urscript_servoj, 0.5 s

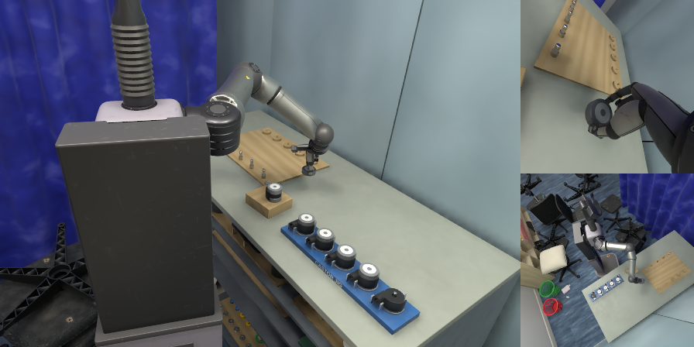R joints 101 20 -58 94 -58 63 64, 375 -525 102, 0 0 -100, 97 -24 0, 29, tips 13 11 105, 13 68 106, 5 38 53, -8 36 47. Torso joints 802. Base. Camera -712 -50 763, 83 -23 -51, -24 -97 4
servoj([1.7673, 0.3475, -1.0041, 1.6434, -1.0108, 1.1076, 1.1089])
rq_move(164)
set_thumb([0.013, 0.011, 0.105])
set_index([0.013, 0.068, 0.106])
set_middle([0.005, 0.038, 0.053])
set_ring([-0.008, 0.036, 0.047])
set_torso([0.802])
set_base([0.000, 0.000, 0.0000])

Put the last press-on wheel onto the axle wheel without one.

servoj([1.7527, 0.5442, -1.0963, 1.8724, -0.9991, 1.3690, 0.8279])
rq_move(213)
set_thumb([0.014, 0.029, 0.102])
set_index([0.015, 0.050, 0.103])
set_ring([-0.008, 0.035, 0.048])
set_base([0.000, 0.000, -0.0001])
